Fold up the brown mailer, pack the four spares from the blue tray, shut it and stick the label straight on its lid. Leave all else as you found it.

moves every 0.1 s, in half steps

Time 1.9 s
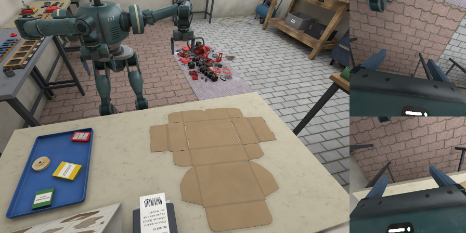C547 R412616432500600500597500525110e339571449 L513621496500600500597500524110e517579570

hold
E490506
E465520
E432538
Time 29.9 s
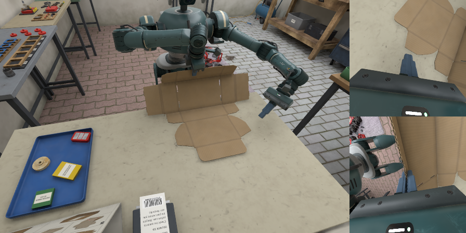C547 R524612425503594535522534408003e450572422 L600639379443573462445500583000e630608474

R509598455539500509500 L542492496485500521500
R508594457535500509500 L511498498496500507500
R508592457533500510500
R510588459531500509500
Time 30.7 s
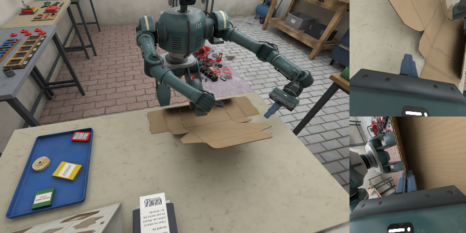C547 R528646408494568573516572433003e477600420 L605638378436564457445500583000e631610476

hold
hold
hold
hold
hold
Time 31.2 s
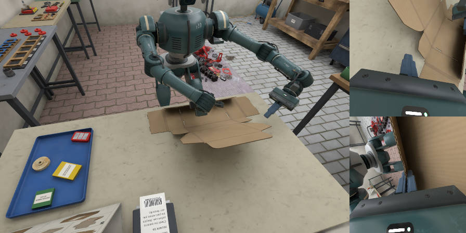C547 R528646408494569573516572433003e478600420 L605638378436564457445500583000e631610476

L499502498
hold
hold
hold
R499502504480500497500 L478522489
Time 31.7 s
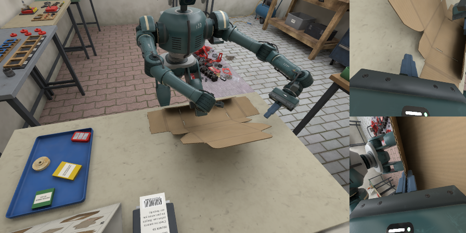C547 R528646408494569573516572433003e478600420 L605638378436564457445500583000e630611475

R498498508461500492500 L456544479
R497498512451500490500e412448489 L441552480
R495498513449500490500 L438544485
R494502515447500489500 L431532496
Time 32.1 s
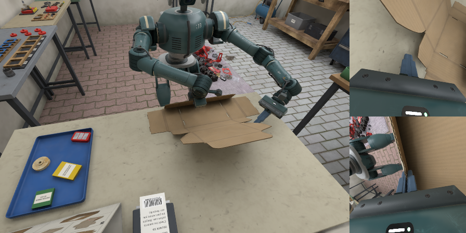C547 R528644411500588547521546414003e460590418 L594648374436564458445500583000e626615472

R496504516447500489500 L429520505
R496506516447500489500 L457504525500502500500
R501508515446500487500 L476494550502510500500
R504508509460498488500 L479490563504516499500
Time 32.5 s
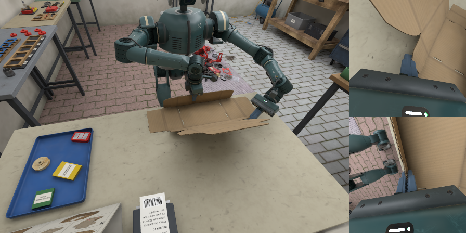C547 R526643415507599511522509403003e448581420 L587645378436563456445502583000e629616476

R504510501481498493500 L475488562505520497500
L458488547504522499500
R505510495 L437482530502520500500
L427488513502520500500
